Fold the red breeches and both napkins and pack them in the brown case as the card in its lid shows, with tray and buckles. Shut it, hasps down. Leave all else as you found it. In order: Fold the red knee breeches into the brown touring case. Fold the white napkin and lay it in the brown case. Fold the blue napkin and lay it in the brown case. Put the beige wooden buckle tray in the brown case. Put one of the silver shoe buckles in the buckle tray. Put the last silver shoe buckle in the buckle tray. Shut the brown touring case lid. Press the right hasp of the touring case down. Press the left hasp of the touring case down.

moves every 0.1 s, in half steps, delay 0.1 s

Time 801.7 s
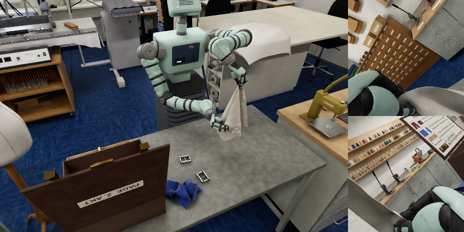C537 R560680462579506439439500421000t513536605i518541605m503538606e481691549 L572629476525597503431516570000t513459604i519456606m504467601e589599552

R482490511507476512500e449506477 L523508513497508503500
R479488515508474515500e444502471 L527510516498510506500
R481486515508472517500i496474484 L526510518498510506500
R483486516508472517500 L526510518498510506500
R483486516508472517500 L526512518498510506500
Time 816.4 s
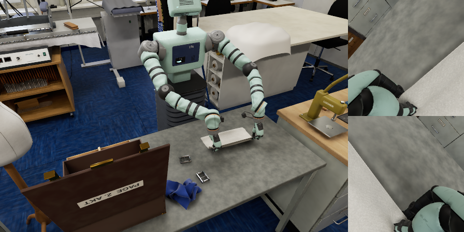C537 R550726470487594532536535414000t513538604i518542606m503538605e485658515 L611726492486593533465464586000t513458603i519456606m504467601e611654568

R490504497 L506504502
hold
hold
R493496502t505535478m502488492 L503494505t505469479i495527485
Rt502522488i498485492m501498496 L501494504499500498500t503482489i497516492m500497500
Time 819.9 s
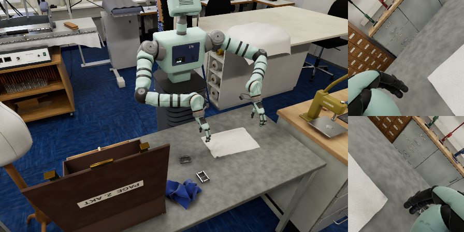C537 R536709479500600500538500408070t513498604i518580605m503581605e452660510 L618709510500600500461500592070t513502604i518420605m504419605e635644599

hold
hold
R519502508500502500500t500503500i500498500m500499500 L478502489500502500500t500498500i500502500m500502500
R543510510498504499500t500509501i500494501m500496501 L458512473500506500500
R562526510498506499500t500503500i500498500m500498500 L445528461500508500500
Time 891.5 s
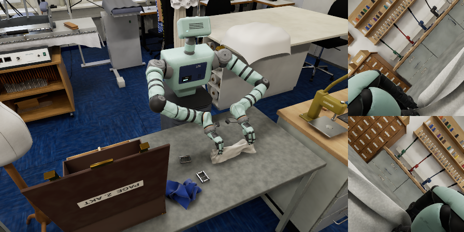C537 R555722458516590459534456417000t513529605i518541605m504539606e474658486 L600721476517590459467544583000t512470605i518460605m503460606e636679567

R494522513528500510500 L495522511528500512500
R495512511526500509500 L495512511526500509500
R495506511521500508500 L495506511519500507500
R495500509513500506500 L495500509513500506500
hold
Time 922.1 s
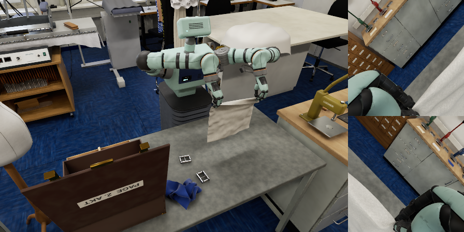C537 R542646463495599513537514408000t516537603i519546606m506539603e463605496 L600654486494599513463486592000t512470605i518459605m504460605e636626560

hold
hold
hold
hold
hold
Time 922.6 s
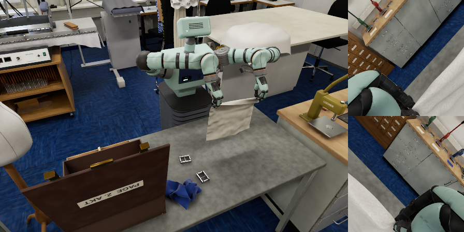C537 R542646463495599513537513408000t516537603i519546606m506539603e462605496 L600654486494599513463486592000t512470605i518459605m504460605e636626560

hold
hold
hold
hold
hold
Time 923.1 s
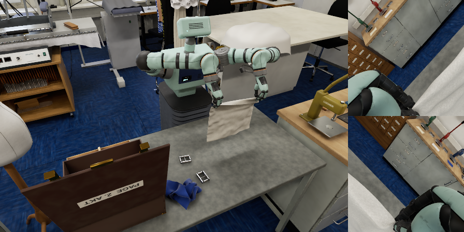C537 R542646463495599513537513408000t516537603i519546606m506539603e462605496 L600654486494599513463486592000t512470605i518459605m504460605e636626560

hold
hold
hold
hold
hold
hold
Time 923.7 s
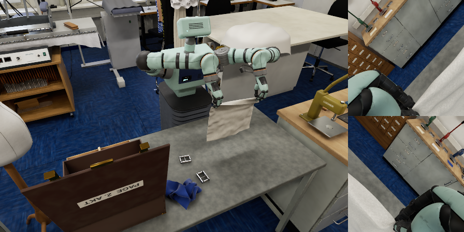C537 R542646462495599513537513408000t516537603i519546606m506539603e462605496 L600654486494599513463486592000t512470605i518459605m504460605e636626560

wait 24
R490488497500498500500 L488488499
R479478492498496499500 L478478498499498498500
R468468487498496499500 L464468494497494497500
R461460483498496499500 L454460494498494499500
R457458482496494499500 L452458493498494499500
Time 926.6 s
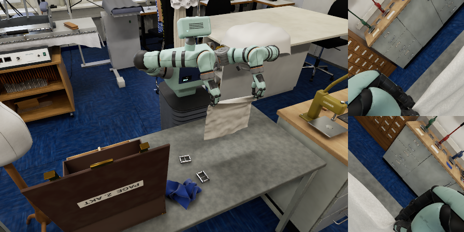C537 R538641460495599512539513409000t516537603i519546606m506539603e459605497 L594649484495599512460487591000t512470605i518459605m504460605e633623558

R458458480496494499500 L453458491496494499500
R460458481498494499500 L455458492497496497500
R461458483498494499500 L455458492497496497500
R462458481496494499500 L455460492496494499500
R461460483496494499500 L454460494496494499500
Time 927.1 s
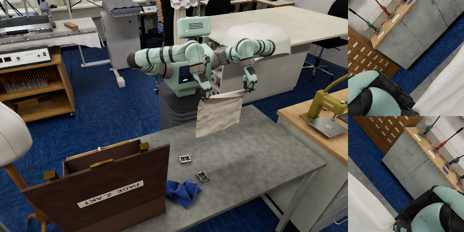C537 R526631454496600509545510411000t516537603i519546606m506539603e452604498 L581638481496599509456490589000t512470605i518459605m504460605e623613552

R468466487 L464466496
R477474492498498499500 L474476497498498499500
R490486497 L488486499
hold
hold
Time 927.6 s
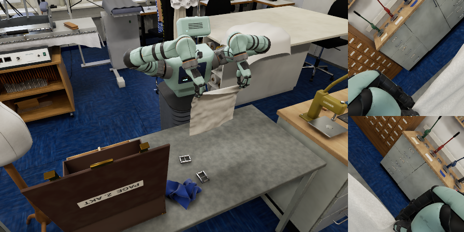C537 R520624451496600507547508412000t516537603i519546606m506539603e448604500 L574632479497600508453492588000t512470605i518459605m504460605e614607548

hold
hold
hold
L501496504
R501496504
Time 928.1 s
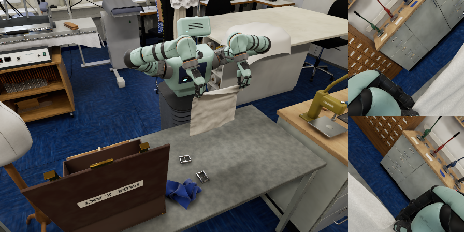C537 R520624451496600507547508412000t516537603i519546606m506539603e448604500 L574632479497600508453492588000t512470605i518459605m504460605e615607549

hold
L501498504
hold
L499496504500498500500
hold
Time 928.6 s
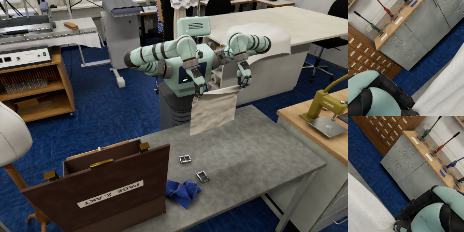C537 R520624451496600507547508412000t516537603i519546606m506539603e448604500 L574632479497600508453492588000t512470605i518459605m504460605e615607549

hold
hold
hold
hold
B500497500
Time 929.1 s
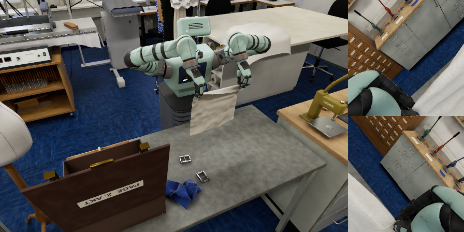C537 R520624451496600507547508412000t516537603i519546606m506539603e448604500 L574632479497600508453492588000t512470605i518459605m504460605e614607549

B501490499
B502482498
B503473497
L488498497 B503465496
B504458495
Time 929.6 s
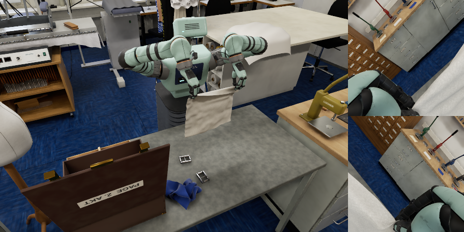C537 R511624447496600507546508412000t516537603i519546606m506539603e440604497 L566632475496600508453491588000t512470605i518459605m504460605e607607545

B504452494
B505446494
B505441493
B506437492
B506435492
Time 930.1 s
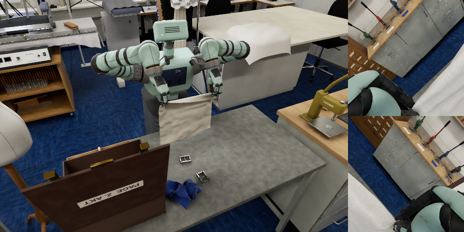C537 R481624434496600507544508411000t516537603i519546606m506539603e413604486 L536632461497600508455491589000t512470605i518459605m504460605e581607530

B506433492
B506431492
B506432492
B506433492
B506435493
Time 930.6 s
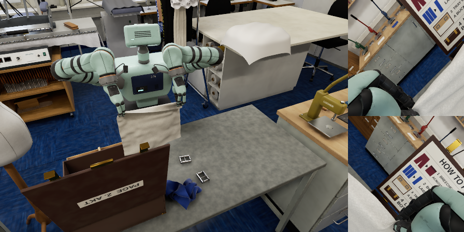C537 R441624418497600508542508409000t516537603i519546606m506539603e376604473 L496632444497600508458492590000t512470605i518459605m504460605e545607512

B506439493
B505444493
B505448494
B504454495
B503462496
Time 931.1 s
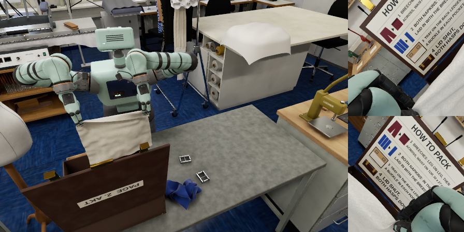C537 R407624406497600508539508408000t516537603i519546606m506539603e343603462 L463632430497600508460492591000t512470605i518459605m504460605e513607497

B503469496
Ri497473485 B503477497
B502485498
B500493499
hold
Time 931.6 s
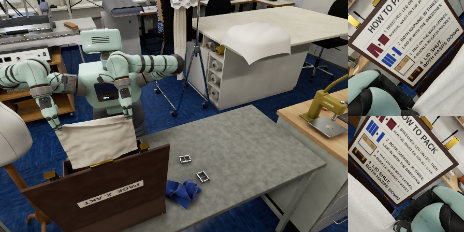C537 R393625401497600508538508408000t516537603i519546606m506539603e327603457 L449632424498600508461491592000t512470605i518459605m504460605e498607490

hold
hold
hold
hold
hold
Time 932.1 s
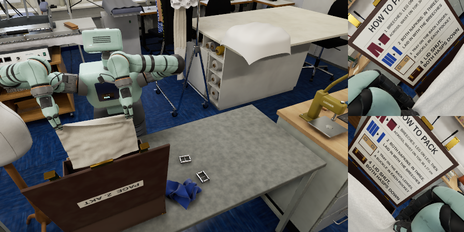C537 R393624402497600508538508408000t516537603i519546606m506539603e326604458 L450632425497600508462492592000t512470605i518459605m504460605e497607490

hold
hold
hold
hold
hold
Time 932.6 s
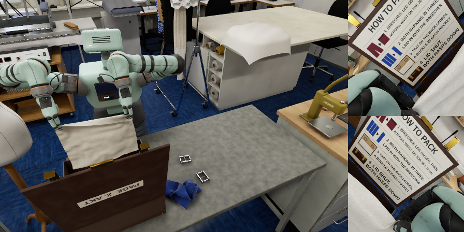C537 R393624402497600508538508408000t516537603i519546606m506539603e326604458 L450632425497600508462492592000t512470605i518459605m504460605e497607490

hold
hold
hold
R499510504 L499512506
R495528505 L495528505
R493544505 L493544505
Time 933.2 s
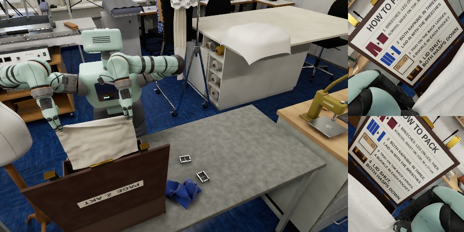C537 R393627402497600508538508408000t516537603i519546606m506539603e326604457 L449634425497600508461492592000t512470605i518459605m504460605e497608490

R491556503 L493556505498500500500
R494562501498500500500 L493560503
R494562501 L495562503
R496562501 L497562504498500502500
R498562502498498498500 L500562502
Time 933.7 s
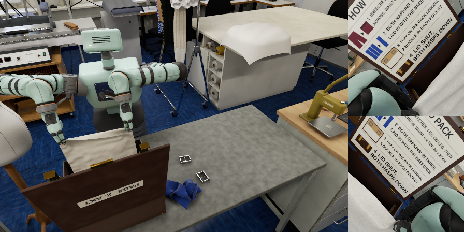C537 R391644402497600507538507408000t516537603i519546606m506539603e320611456 L448651425498600507461493592000t512470605i518459605m504460605e500615488

R500562500 L500562500498500500500
R502560498498500500500 L502560498e506546487
R503548496 L503548496498500500500
R502534498 L503534496
R502516502 L504516501
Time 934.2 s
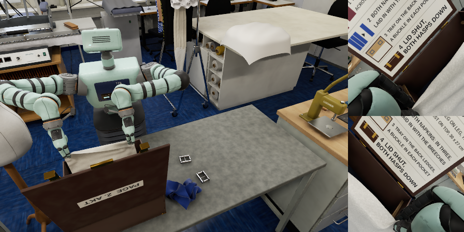C537 R391660400497600505539506408000t516537603i519546606m506539603e317617455 L448667424498600505461494592000t512470605i518459605m504460605e503625485

R502502502498500498500
hold
hold
hold
L500498502
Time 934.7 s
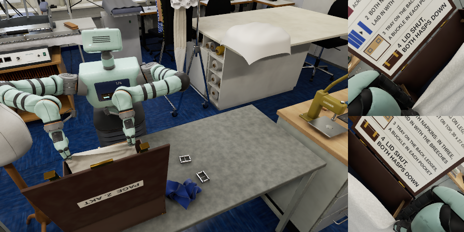C537 R391661400498600505539505408000t516537603i519546606m506539603e316619454 L448668424498600505461495592000t512470605i518459605m504460605e503626485

hold
L500498500
R502496502
hold
hold
R500496502
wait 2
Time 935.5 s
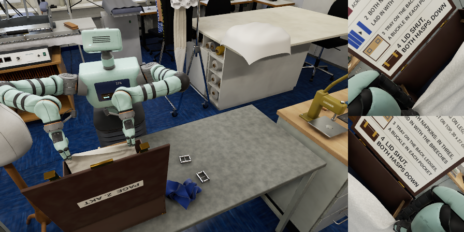C537 R391661400498600505539505408000t516537603i519546606m506539603e317619454 L448669424498600505461495592000t512470605i518459605m504460605e503626484

R502500500 L502500500
R505504497 L505502497498500500500
R506508491 L508506491
R507510485498500500500 L509510485498500500500
R510512479496500499500 L510512479496500497500
R512512476496500501500 L512512476
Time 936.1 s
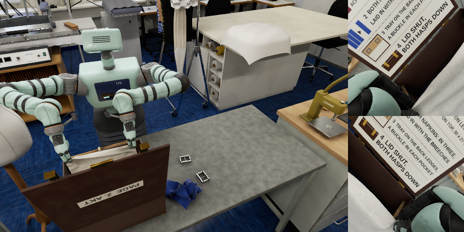C537 R392663397498600504539505408000t516537603i519547606m506539603e318620453 L449671421498600504461495592000t512470605i518459605m504460605e503628484

R513508474494500501500 L512510476496500497500
R513506474492500501500 L513508474495500495500
R513506474492500501500 L513506472493500493500
R513506472492500501500 L513506472493500495500
R513508472492500499500 L511508473495500495500
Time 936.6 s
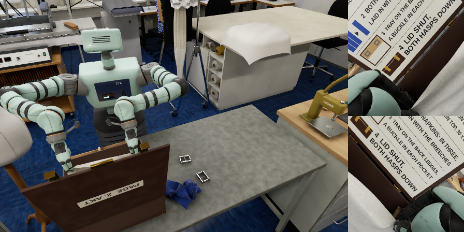C537 R395667389497600499539500408000t516537603i519547606m506539603e323623449 L453674413502600500461500592000t512470605i518459605m504460605e501632482

R513512474490500498500 L512510476495500495500
R512514478490500500500 L512514476493500495500
R510514477492500501500 L510516477493500495500
R510518477492500499500 L510518477493500495500
R510520479492500499500 L510520477493500495500
